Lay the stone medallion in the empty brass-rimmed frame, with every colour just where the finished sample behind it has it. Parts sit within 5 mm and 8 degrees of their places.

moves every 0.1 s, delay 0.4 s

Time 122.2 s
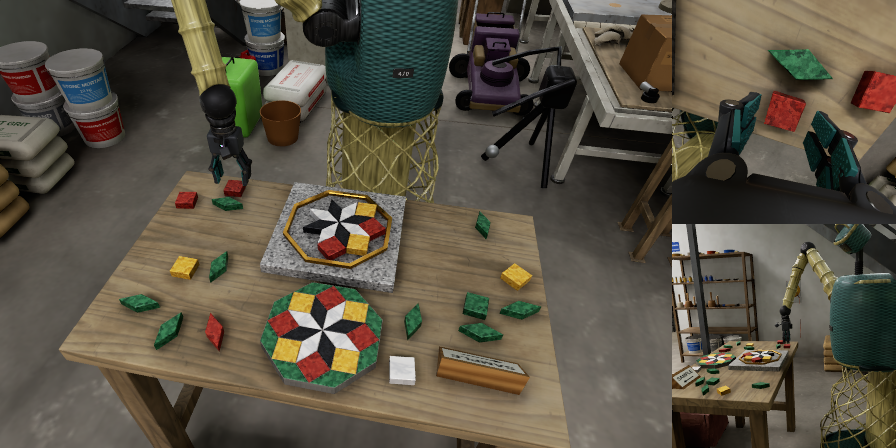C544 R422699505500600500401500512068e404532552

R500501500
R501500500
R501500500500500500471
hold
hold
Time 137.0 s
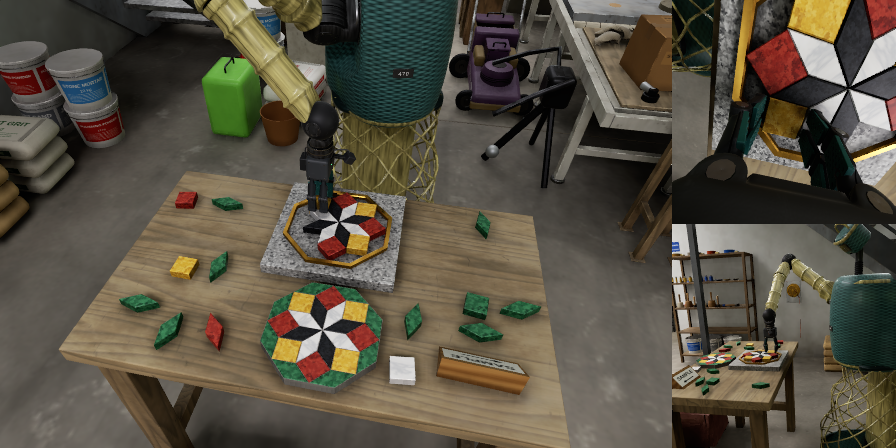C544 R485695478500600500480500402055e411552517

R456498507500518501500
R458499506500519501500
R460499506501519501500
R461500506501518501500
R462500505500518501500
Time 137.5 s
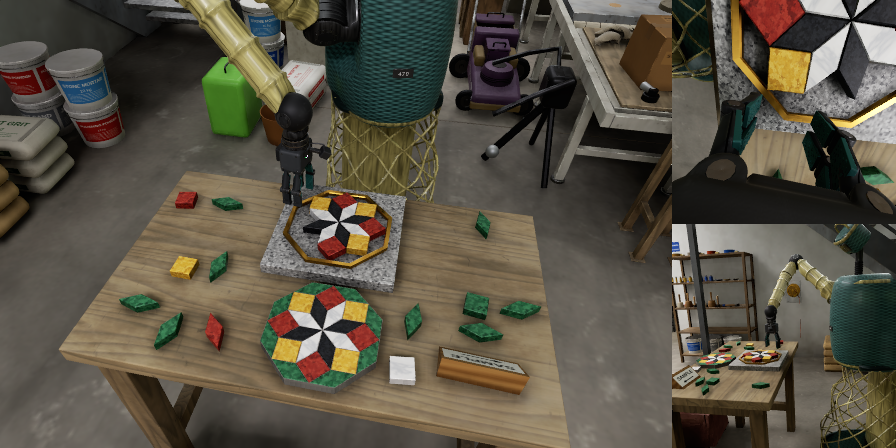C544 R468691481500600500462500408068e397551533

R464501505500518501500
R464501506500518501500
R464501506500519501500
R464501505500519501500e498494518
R463502505501518501500e510482509
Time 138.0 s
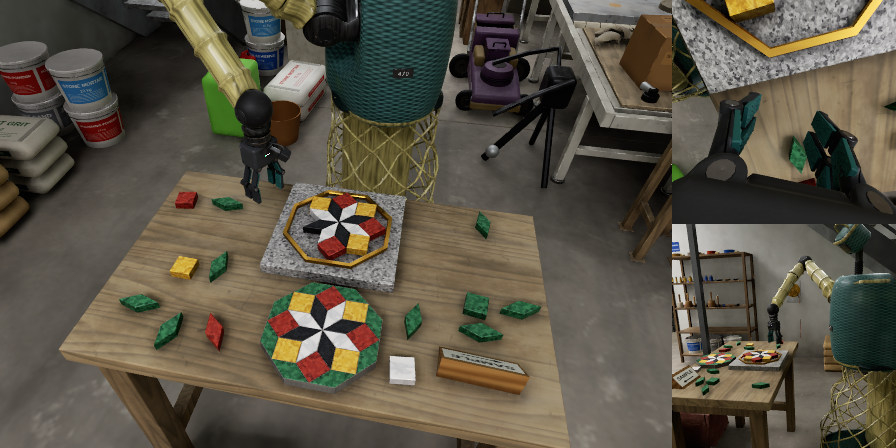C544 R446691484501600500432501427068e385554551

R463502506501518501500e521471500
R462502506500518501500e525469495
R460502506500518501500e525472491
R457504506500518501500e525476487
R456505506500517501500e522482486
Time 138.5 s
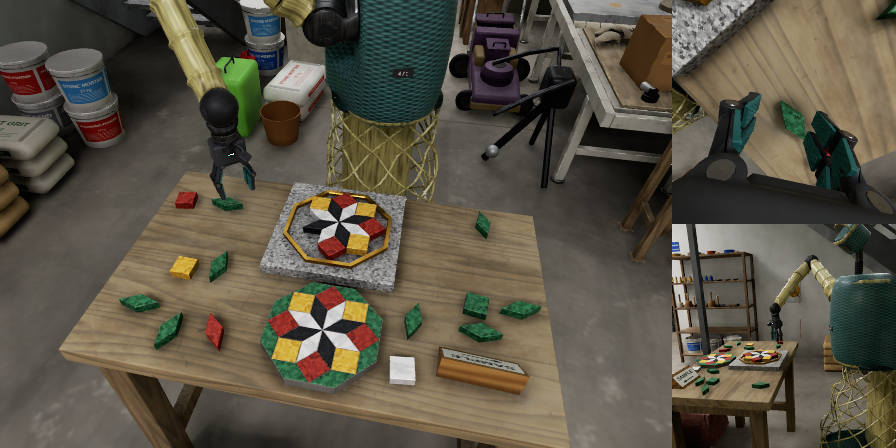C544 R426692487501600500411501455068e383551562

R461505506500515501500e514491490
R467505505500511501500e509495490
R475505505500507501500e504499492
R484504503500505501500
R493502501
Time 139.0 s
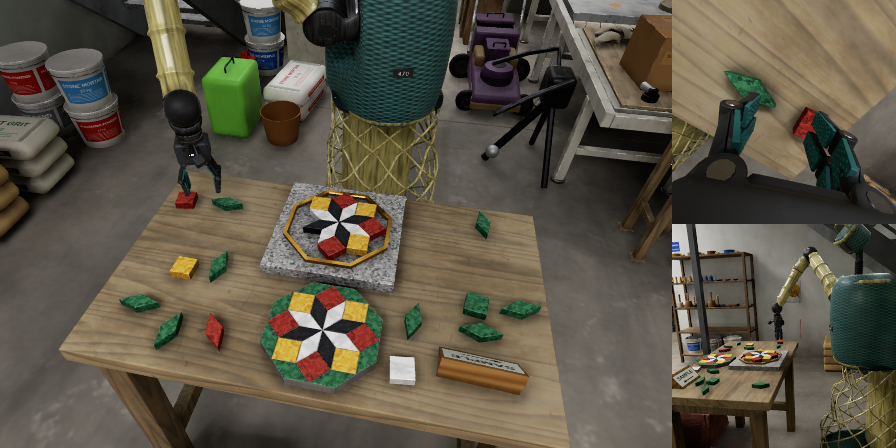C544 R403694490501600500401501488068e395538558

hold
hold
hold
hold
hold
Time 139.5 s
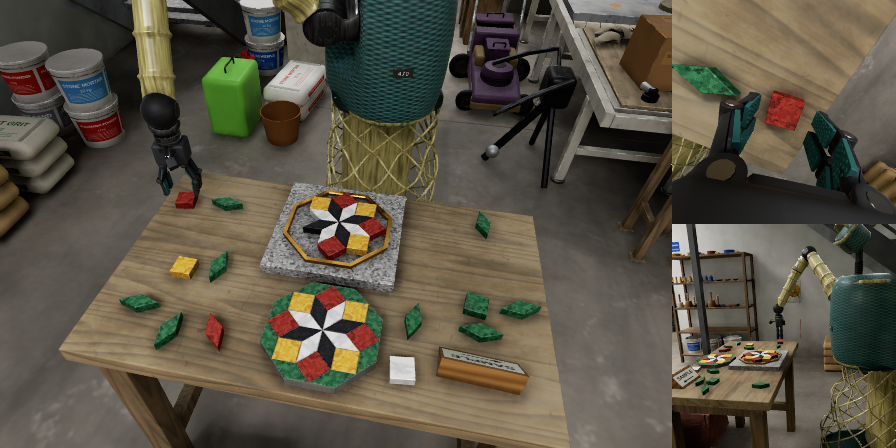C544 R391697492500600500400500501068e396538556

R500504501
R501508501
R501511500
R500513500
R500511501
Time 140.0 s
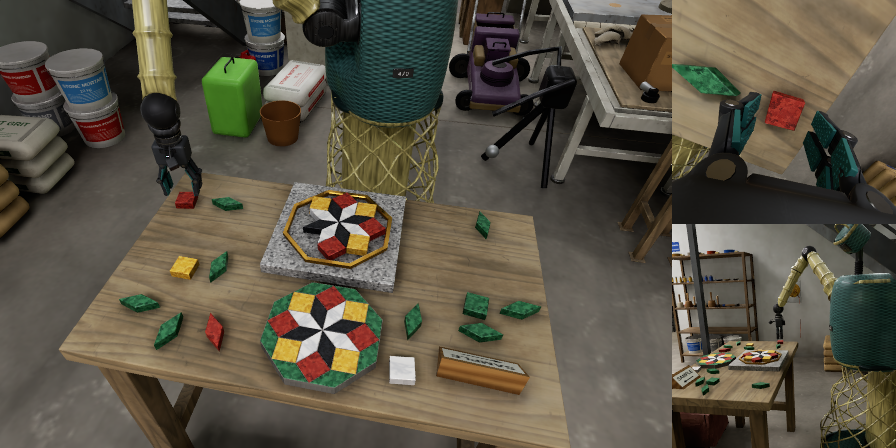C544 R391697492500600500400500501068e396538556

R501508501
R501504500500499500500
R501502500
hold
hold
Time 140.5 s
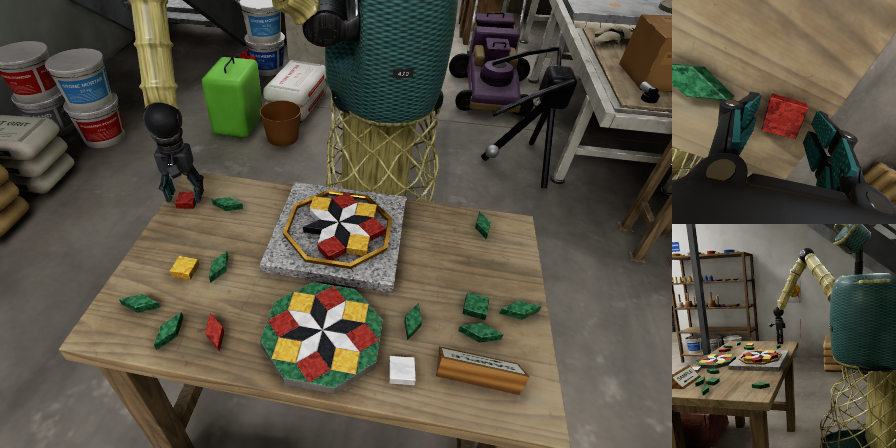C544 R391703492500600500400500501068e395541552

R500499501500500500471
hold
hold
hold
hold
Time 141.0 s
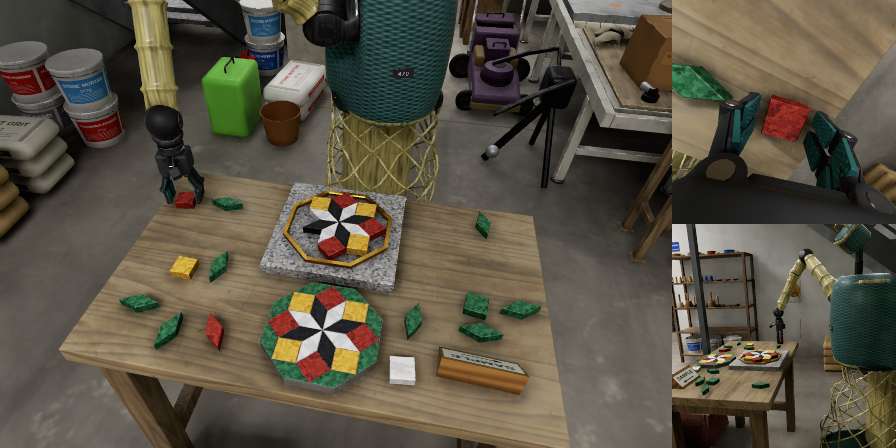C544 R391704492500600500400500500068e394542551

hold
R504491499
R509482497500499500500
R521475493500497500500e515483503
R533474490500495500500e520481497
R542478486500493500500e521483493
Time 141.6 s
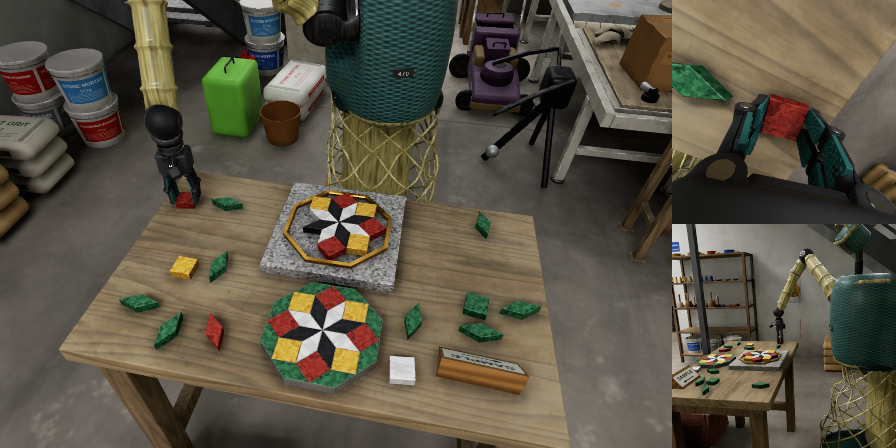C544 R391704492500600500400500500049e394542551

R547483485500492500500e520487489
R548487485500490500500e520490486
R549490484500489499500e519493484
R550492483500489499500e518495483
R550493484500488500500e518496481
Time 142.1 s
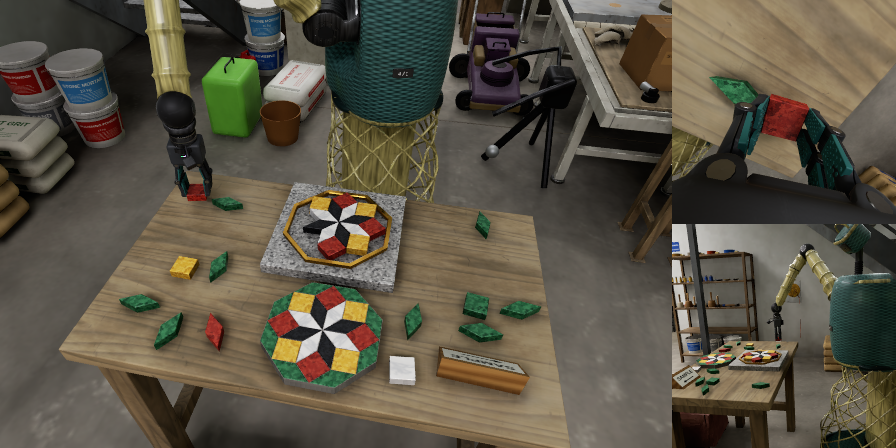C544 R404693487500600500400500493049e403533551

R550494484500488499500e519497480
R550496484500488499500e520499478
R550498483500488499500e520501477
R550499484499489499500
R549500484499490499500
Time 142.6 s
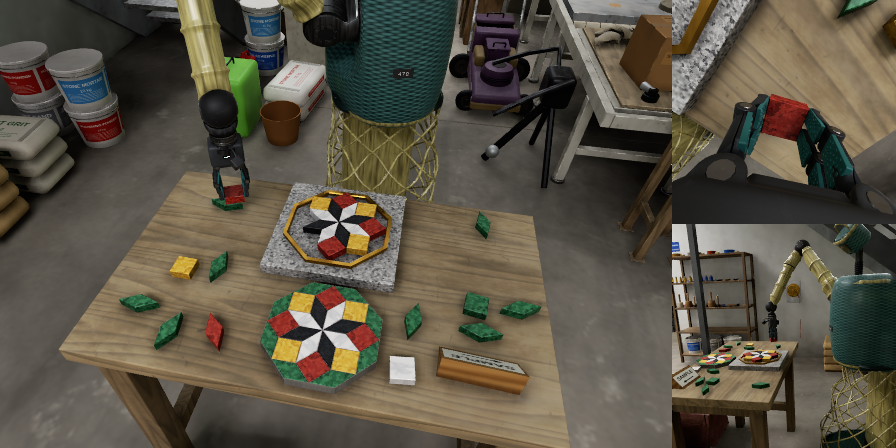C544 R431688479499600501404499472049e415529541

R547500485500491499500
R541501486500493499500
R533502489500494499500e519503483
R523502492e515502488
R515501495499498500500e509502492
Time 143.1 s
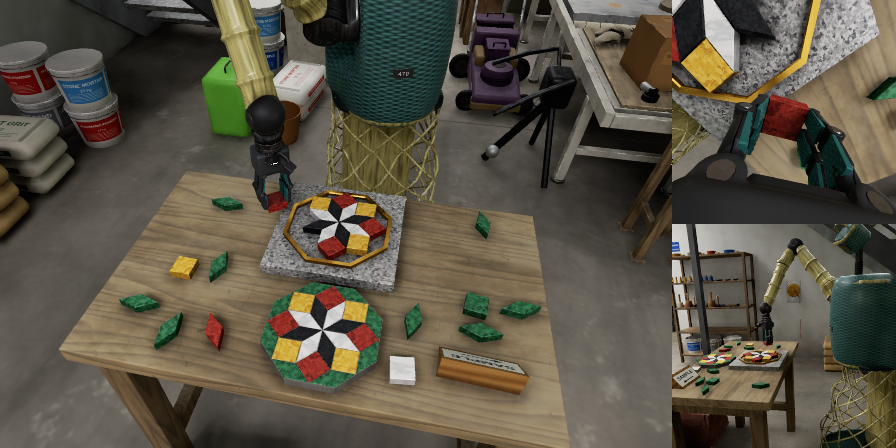C544 R459687470499600500412499452049e429528527

R508500498e503502496
Re500501499
R500500500500500499500
hold
hold
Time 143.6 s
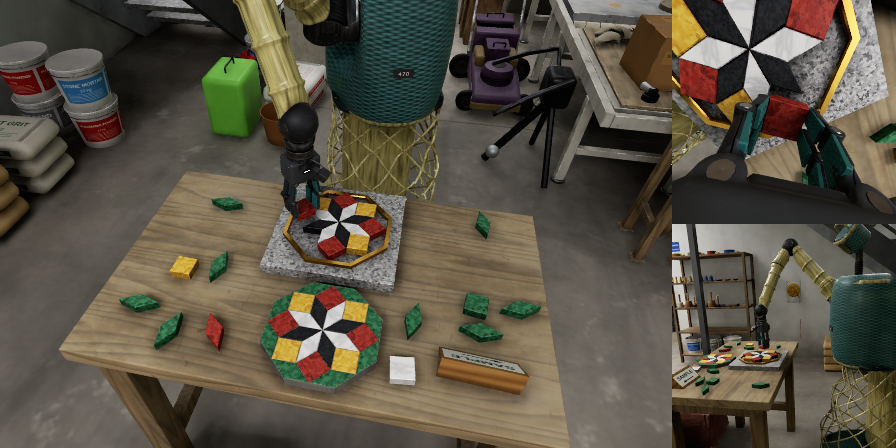C544 R475688465499600500417500444049e439530519

R500499500
hold
hold
R500502499
R501505499
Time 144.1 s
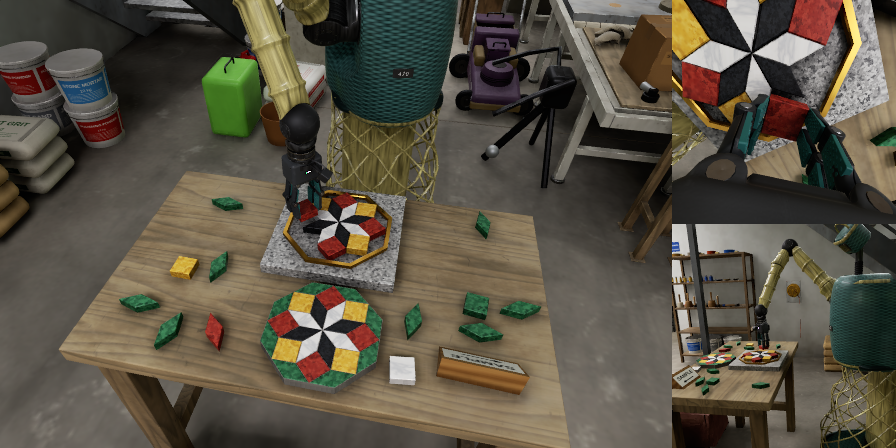C544 R475689465500600500417500444049e438530518

R501507499e509502493
R501508500e509502493
R503507501e506503493
R503506501e505503494
R502505500e504503495
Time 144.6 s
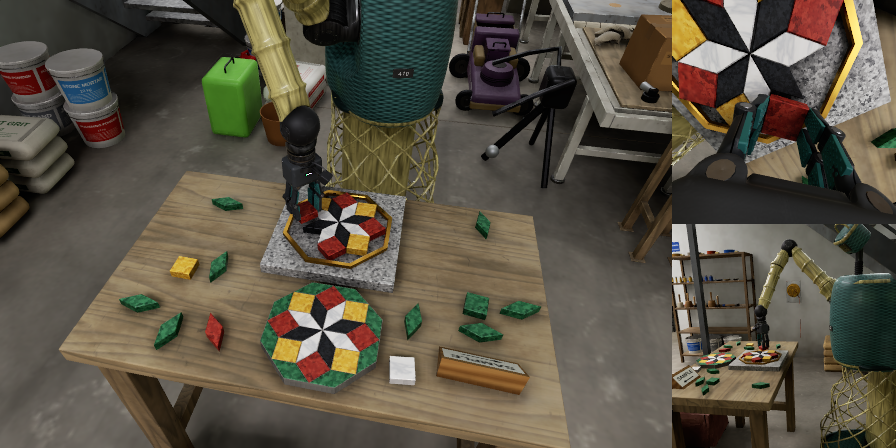C544 R475690464500600500417500444049e438531517

R501505500e503503496
R500503500e502502497
R500501500500500500510e501501499
R500500500500500500506
hold
